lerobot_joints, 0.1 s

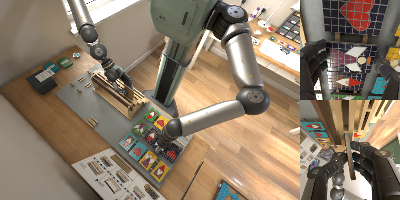R joints 84 48 -102 116 -37 9 -29, 457 -14 1071, -2 70 -72, -100 -7 -4, 2, tips 0 -11 144, 23 8 146, 0 9 147, -23 9 146. L joints 80 45 -110 88 -63 -6 -49, 520 301 894, -1 0 -100, 100 -2 -1, 83, tips 0 52 145, 23 -49 147, 0 -49 147, -23 -49 146. Torso joints 883. Base. Camera 776 296 1742, -45 -23 -86, -60 79 11
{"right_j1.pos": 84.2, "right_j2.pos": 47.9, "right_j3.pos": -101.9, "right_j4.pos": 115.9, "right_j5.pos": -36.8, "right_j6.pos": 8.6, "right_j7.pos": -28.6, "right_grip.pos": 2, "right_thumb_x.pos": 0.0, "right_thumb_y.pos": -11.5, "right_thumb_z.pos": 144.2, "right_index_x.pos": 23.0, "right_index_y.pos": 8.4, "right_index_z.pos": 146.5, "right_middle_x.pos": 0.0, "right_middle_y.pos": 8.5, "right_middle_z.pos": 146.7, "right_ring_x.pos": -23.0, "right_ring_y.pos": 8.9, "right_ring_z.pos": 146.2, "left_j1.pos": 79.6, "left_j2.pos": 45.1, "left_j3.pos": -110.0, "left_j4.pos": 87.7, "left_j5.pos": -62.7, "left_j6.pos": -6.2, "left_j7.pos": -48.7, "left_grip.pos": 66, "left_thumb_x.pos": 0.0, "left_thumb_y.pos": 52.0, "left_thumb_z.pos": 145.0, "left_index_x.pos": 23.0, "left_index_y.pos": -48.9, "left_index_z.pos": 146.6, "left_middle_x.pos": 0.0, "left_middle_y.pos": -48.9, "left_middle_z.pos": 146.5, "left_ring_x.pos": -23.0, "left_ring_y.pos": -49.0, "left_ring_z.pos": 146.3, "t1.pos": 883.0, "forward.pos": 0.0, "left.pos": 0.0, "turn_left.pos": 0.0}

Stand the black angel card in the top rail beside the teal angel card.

{"right_j1.pos": 84.4, "right_j2.pos": 48.1, "right_j3.pos": -102.9, "right_j4.pos": 115.7, "right_j5.pos": -35.3, "right_j6.pos": 8.1, "right_j7.pos": -25.6, "right_grip.pos": 2, "right_thumb_x.pos": 0.0, "right_thumb_y.pos": -11.6, "right_thumb_z.pos": 143.9, "right_index_x.pos": 23.0, "right_index_y.pos": 8.8, "right_index_z.pos": 146.2, "right_middle_x.pos": 0.0, "right_middle_y.pos": 9.2, "right_middle_z.pos": 146.3, "right_ring_x.pos": -23.0, "right_ring_y.pos": 9.6, "right_ring_z.pos": 146.1, "left_j1.pos": 82.2, "left_j2.pos": 47.3, "left_j3.pos": -109.0, "left_j4.pos": 94.0, "left_j5.pos": -63.5, "left_j6.pos": -9.2, "left_j7.pos": -46.4, "left_grip.pos": 54, "left_thumb_x.pos": 0.0, "left_thumb_y.pos": 19.3, "left_thumb_z.pos": 140.9, "left_index_x.pos": 23.0, "left_index_y.pos": -31.1, "left_index_z.pos": 145.6, "left_middle_x.pos": 0.0, "left_middle_y.pos": -30.1, "left_middle_z.pos": 145.5, "left_ring_x.pos": -23.0, "left_ring_y.pos": -30.2, "left_ring_z.pos": 145.2, "t1.pos": 883.3, "forward.pos": 0.1, "left.pos": 0.0, "turn_left.pos": 0.0}
